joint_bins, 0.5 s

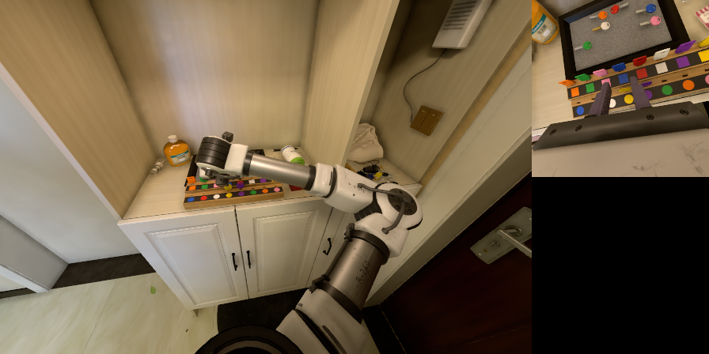R joints 62 97 -70 129 -111 86 74, 736 14 98, 66 -2 -76, -9 -99 -5, 34. Torso joints 688. Base. Head -12 38. Camera 254 -18 459, 77 -17 -61, -21 -98 0

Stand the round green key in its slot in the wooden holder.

98 131 133 73 165 147 163 80 128 128 128 128 128 128
